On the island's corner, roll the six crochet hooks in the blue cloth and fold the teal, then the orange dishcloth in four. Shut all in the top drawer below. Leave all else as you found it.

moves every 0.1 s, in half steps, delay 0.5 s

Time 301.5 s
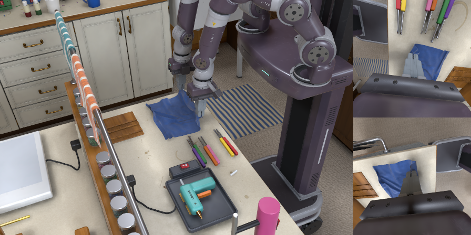C540 R493732570493600498593507537002e517610581 L509732528494600498408493462002e538611525

R521516507 L521516507
R518514506 L518512506
R517510505 L516510507
R517510505 L515510506
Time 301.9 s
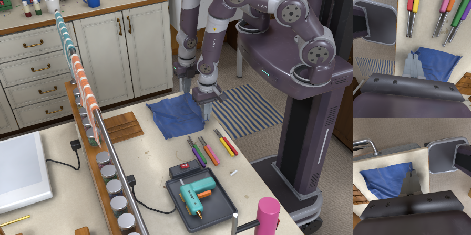C540 R498737572497600499593503537002e516612580 L514737530497600499407497462002e537613526

R514508504 L514510504
R511506504 L512508503
R508504504
hold
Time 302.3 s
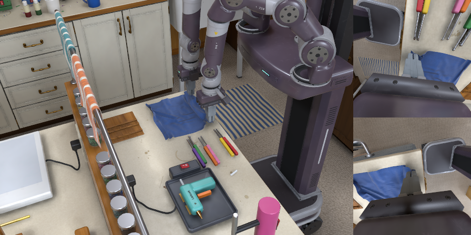C540 R502741573499600500593501537002e515616579 L519741531500600500407500462002e536616528

L503498500
R502498499
L503500500
L503504500
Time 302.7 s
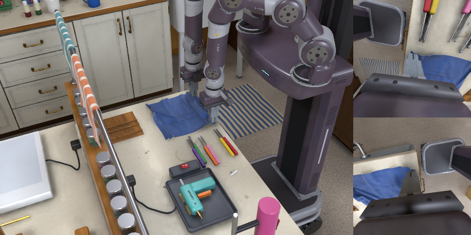C540 R505743574499600500593501537002e516617580 L521743532500600500407500462002e535618529

L503506500499500498510
L503504500499500498508
hold
hold
L500498500501500502510
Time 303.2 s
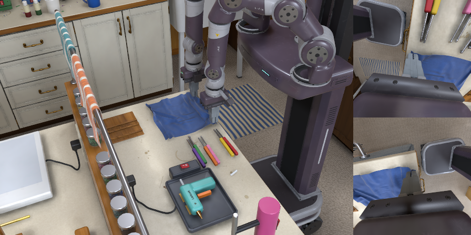C540 R505743574499600500593501537002e516617580 L521743533500600500407500462002e535618529

hold
hold
hold
hold
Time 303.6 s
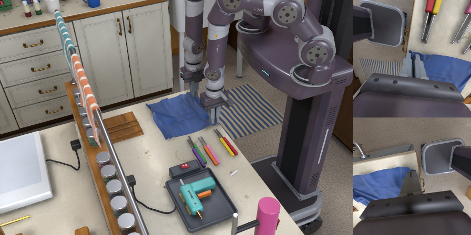C540 R505743574499600500593501537002e516617580 L521744533501600500407500462010e535619529

L502492499
L503484497500500500503
L502478496
L502474496
L503474495
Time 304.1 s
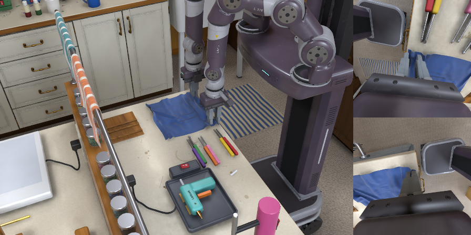C540 R505743574499600500593501537002e516617580 L521744533500600500407500462020e535619529

L504480492500500500503
L503490482
L507496471
L513498456
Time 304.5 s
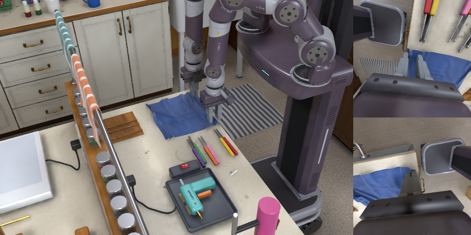C540 R505743574499600500593501537002e516617580 L521740532500600500407500462023e537615528

L518498442500500500504
L521498434
L521498430
L522500431
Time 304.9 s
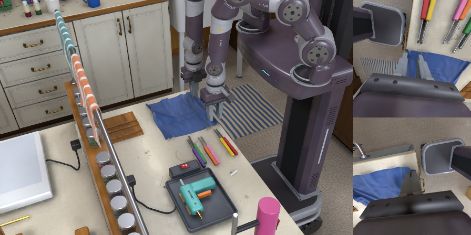C540 R505743574499600500593501537002e516617580 L522737528500600500407500462026e538612525

L520500438500500500504
L515498452
L511498466
L507500479
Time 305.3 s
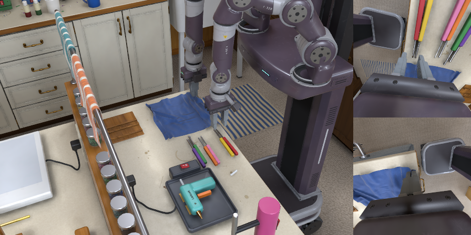C540 R505743574499600500593501537002e516617580 L526737515500600500407500462030e538612514

L502502490
L501506494
L503512495
L505516496
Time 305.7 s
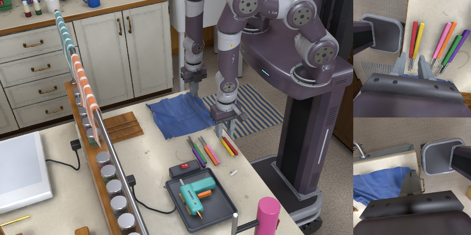C540 R505743574499600500593501537002e516617580 L529738504500600500407500462034e539611505

R503498500 L503518497
L502518499
L502518499
L503510500
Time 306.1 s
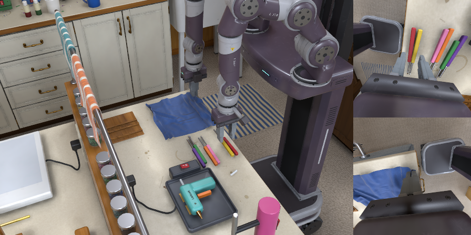C540 R505743574499600500593501537002e516617580 L529739502500600500407500462034e538613503

L501502502
hold
hold
L502500499500502500496
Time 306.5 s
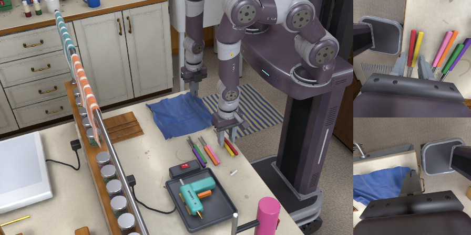C540 R505743574499600500593501537002e516617580 L530744501500600500407500462034e536617502

hold
L502500499500500500496
hold
L501498502500500500496
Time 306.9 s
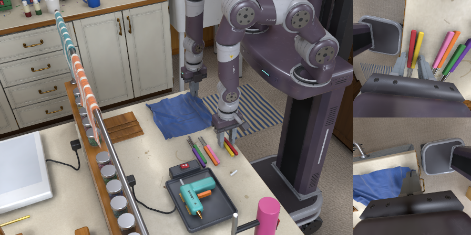C540 R505743574499600500593501537002e516617580 L530744501500600500407500462034e536618502

hold
L501498502500500500496
hold
L502498499500500500496
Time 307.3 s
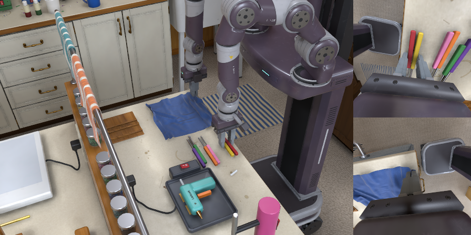C540 R505743574499600500593501537002e516617580 L530744501500600500407500463026e536618502

hold
hold
hold
hold
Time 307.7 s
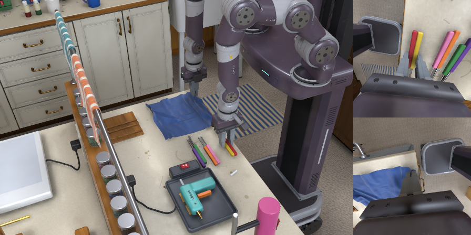C540 R505743574499600500593501537002e516617580 L529744501500600500407500463021e536618502

L500494500
L499490498498500501500
L497490497
L495494494
L487496487
L481498482500500500500
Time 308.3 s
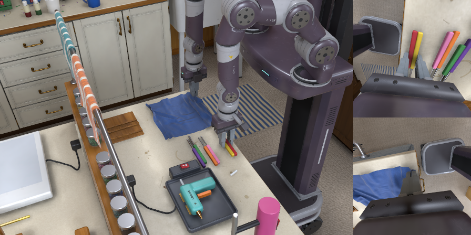C540 R505743574499600500593501537002e516617580 L529744501500600500407500463021e536618502

L477498480
L479498481
L486498486
L494500492
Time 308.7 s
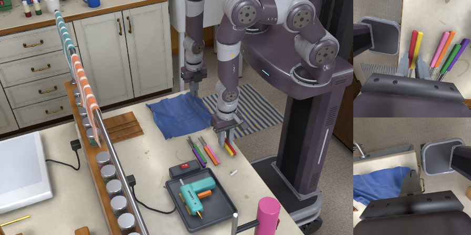C540 R505743574499600500593501537002e516617580 L528743499500600500407500463021e537617501

L497502497
L499504498
L499506498
L500506500
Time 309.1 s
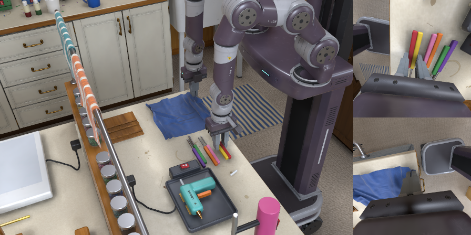C540 R505743574499600500593501537002e516617580 L523743496500600500407500463021e536617499

hold
L503500500
hold
hold
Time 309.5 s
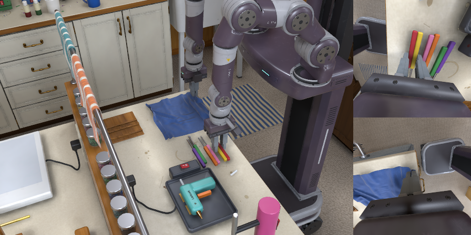C540 R505743574499600500593501537002e516617580 L522744495500600500407500463021e535618498

hold
hold
hold
hold
hold
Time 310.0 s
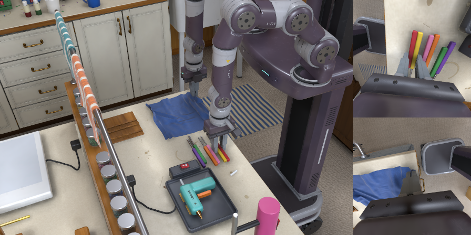C540 R505743574499600500593501537002e516617580 L522744495500600500407500463021e535619498

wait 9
L503500500500500500510
L503500500500500500504
hold
L501492502
L501482502
L503478500
L500480500500500500512
L496488498
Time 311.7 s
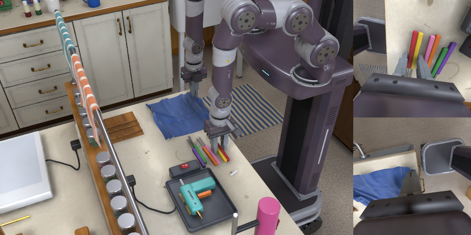C540 R505743574499600500593501537002e516617580 L523745495500600500407500463025e535619498

L492494496500500500514
L488496494
L485498494500500500513
L488498494
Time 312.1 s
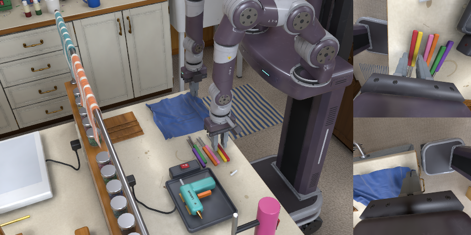C540 R505743574499600500593501537002e516617580 L523741495500600500407500463036e537616498

L492500496
L496504498
L500506500
L500504500
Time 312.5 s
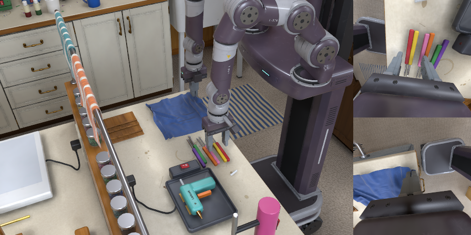C540 R505743574499600500593501537002e516617580 L520740494500600500407500463063e537616498

hold
hold
hold
L503502500
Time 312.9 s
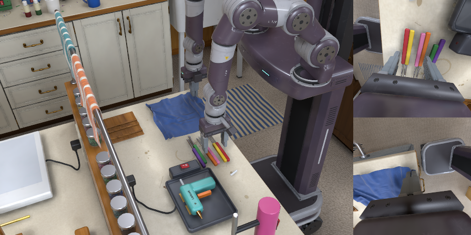C540 R505743574499600500593501537002e516617580 L519741493500600500407500463063e536617497

L501506502
L501510502498498501500
L503510503
L503498500502500499500
L503496500
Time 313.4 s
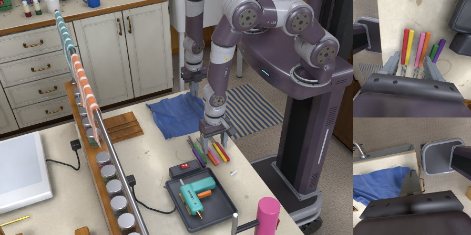C540 R505743574499600500593501537002e516617580 L518742493500600500407500463063e536617497

hold
hold
hold
hold
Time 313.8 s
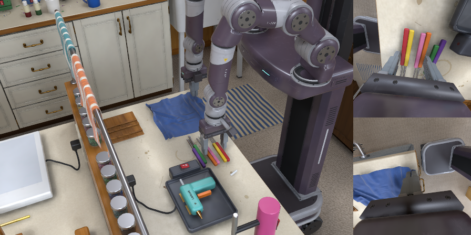C540 R505743574499600500593501537002e516617580 L518742493499600500407499462063e536618497

L503498500498500501503
hold
L501496502
hold
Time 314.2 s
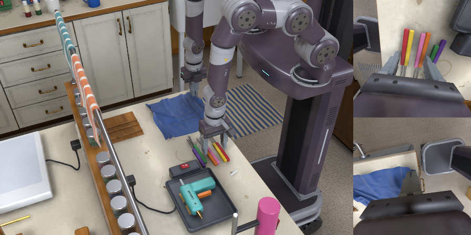C540 R505743574499600500593501537002e516617580 L518742493500600500407500462063e536618497

hold
L503500500
L503502500
L503504500
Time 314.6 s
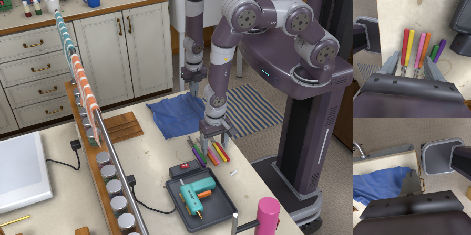C540 R505743574499600500593501537002e516617580 L518742493500600500407500462066e536618497

L500506500
L503498500
hold
hold
hold
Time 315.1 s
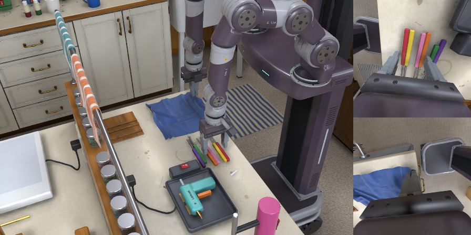C540 R505743574499600500593501537002e516617580 L518742493500600500407500462066e536618498

hold
hold
L500498500500502500503
L498498501500502500505
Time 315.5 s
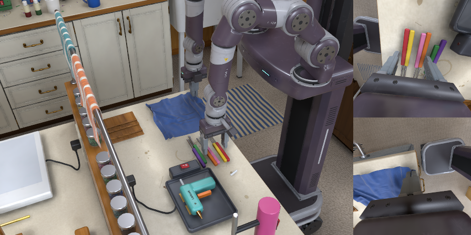C540 R505743574499600500593501537002e516617580 L518742493500600500407499462066e536618498

L498496501
hold
L500498500
L500500500
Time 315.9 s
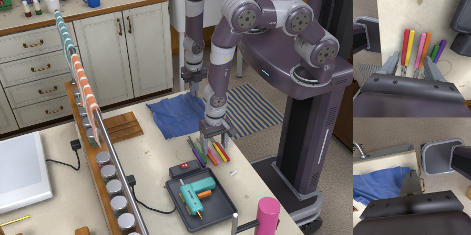C540 R505743574499600500593501537002e516617580 L518742493500600500407500462066e536618498

L500502500
hold
L500500500
L499500498
L497500497
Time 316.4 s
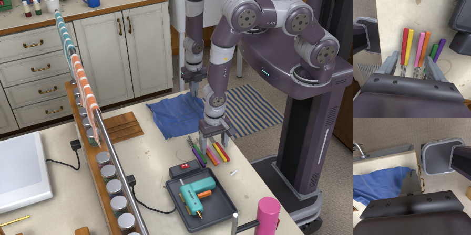C540 R505743574499600500593501537002e516617580 L518742493500600500407500463071e535618498

L496498498
L496498498
L496498498
L499494498
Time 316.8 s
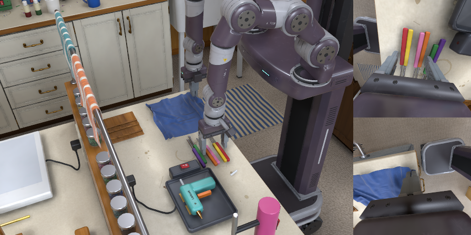C540 R505743574499600500593501537002e516617580 L518742493500600500407500463071e535618498

L501490502
L505492503
L509496505
L511498504
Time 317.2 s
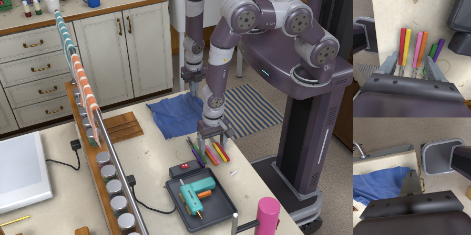C540 R505743574499600500593501537002e516617580 L516743492500600500407500463071e535618497

L510500502
L507500502
hold
hold
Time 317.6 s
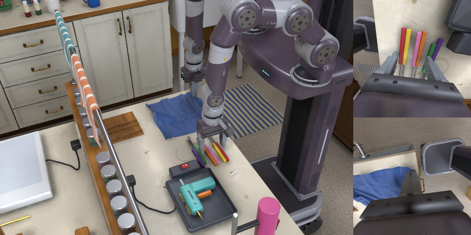C540 R505743574499600500593501537002e516617580 L517741493500600500407500463071e536617498

hold
L503498500
L504498499502500499500
L504500499
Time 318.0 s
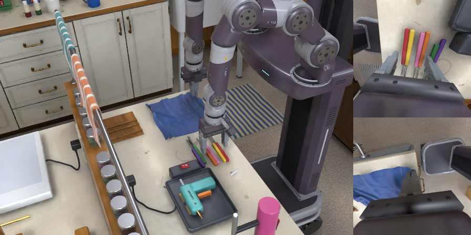C540 R505743574499600500593501537002e516617580 L518741493500600500407500463071e536617498

L504500499500498500500
L503502500
L503502500
L503504500
L503504500
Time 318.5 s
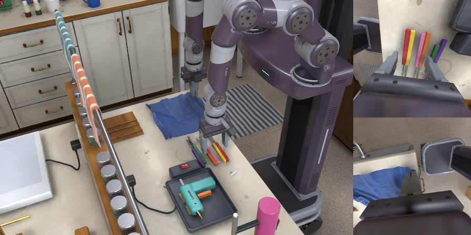C540 R505743574499600500593501537002e516617580 L519741493500600500407500463071e536617497

L501506502
L501508502
L501506502
hold
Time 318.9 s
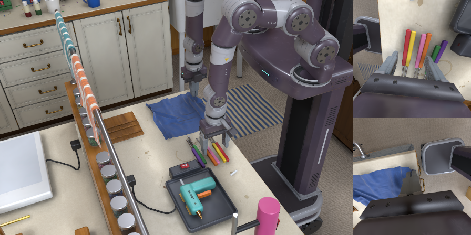C540 R505743574499600500593501537002e516617580 L519742493500600500407500462071e536618497

hold
hold
hold
hold
